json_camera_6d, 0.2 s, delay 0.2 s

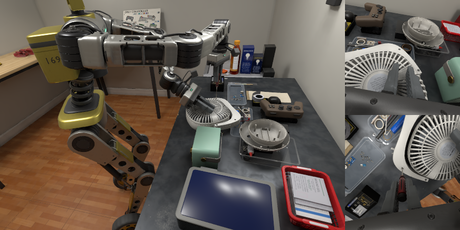R 201 -166 855, 7 82 57, -68 46 -58, 14. L 155 -26 771, 83 55 -3, -40 56 -73, 16. Base. Camera 1271, -8 -82 -57
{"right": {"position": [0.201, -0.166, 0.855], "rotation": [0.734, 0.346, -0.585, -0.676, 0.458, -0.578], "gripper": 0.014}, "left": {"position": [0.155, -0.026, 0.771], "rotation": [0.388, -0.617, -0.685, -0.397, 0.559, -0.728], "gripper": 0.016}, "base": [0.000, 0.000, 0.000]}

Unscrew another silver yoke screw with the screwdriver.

{"right": {"position": [0.201, -0.159, 0.858], "rotation": [0.970, 0.087, -0.226, -0.236, 0.559, -0.795], "gripper": 0.001}, "left": {"position": [0.155, -0.018, 0.779], "rotation": [0.417, -0.603, -0.680, -0.396, 0.553, -0.733], "gripper": 0.016}, "base": [0.000, 0.000, 0.000]}
